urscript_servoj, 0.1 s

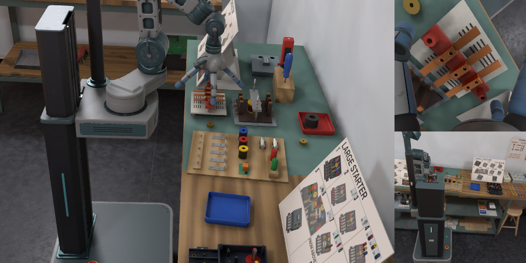R joints -57 65 -12 141 0 52 -103, 373 110 93, -1 1 -100, -9 100 1, 160, tips 0 -93 158, 124 0 138, 0 93 158, -124 0 138. Torso joints 579. Base. Camera 216 -1570 1017, 6 83 -55, 100 -3 6
servoj([-0.9890, 1.1281, -0.2124, 2.4557, -0.0074, 0.9082, -1.7959])
rq_move(0)
set_thumb([0.000, -0.093, 0.158])
set_index([0.124, 0.000, 0.138])
set_middle([0.000, 0.093, 0.158])
set_ring([-0.124, 0.000, 0.138])
set_torso([0.579])
set_base([0.000, 0.000, 0.0000])

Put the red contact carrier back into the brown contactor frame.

servoj([-1.0383, 1.1918, -0.1398, 2.4618, -0.0056, 0.8273, -1.8141])
set_thumb([0.000, -0.093, 0.157])
set_middle([0.000, 0.094, 0.157])
set_base([0.000, 0.000, -0.0001])
